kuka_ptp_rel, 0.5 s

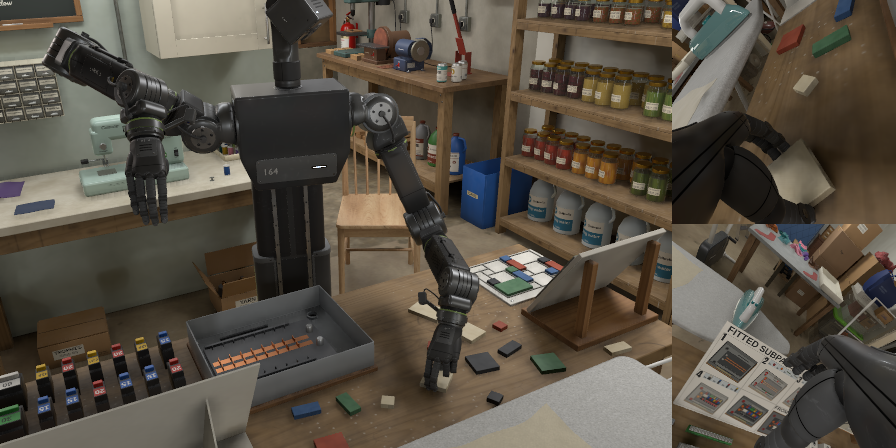R joints -13 128 23 116 100 -51 46, 491 -288 461, 0 0 -100, 100 0 0, 81, tips 13 -10 103, 18 89 104, 3 90 105, -11 90 102, -24 88 86. L joints 11 22 -11 85 43 -60 -35, 513 216 18, 0 0 -100, -79 62 0, 52, tips 13 -7 104, 20 -72 105, 6 -72 105, -8 -33 52, -18 -33 47. Torso joints 848. Base. Camera 1478 -191 837, -90 19 -41, 22 98 -3

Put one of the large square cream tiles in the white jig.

R: PTP_REL {A1 0.06, A2 0.00, A3 0.03, A4 -0.03, A5 0.08, A6 -0.07, A7 -0.06}
L: PTP_REL {A1 -17.97, A2 5.44, A3 12.61, A4 18.10, A5 0.39, A6 -0.10, A7 7.75}
L: GRIP(37.2)
L: SET_thumb({thumb_x -0.6, thumb_y -1.1, thumb_z 0.1})
L: SET_ring({ring_x 0.1, ring_y 0.1, ring_z -1.8})
L: SET_little({little_x -0.3, little_y -1.2, little_z -2.7})
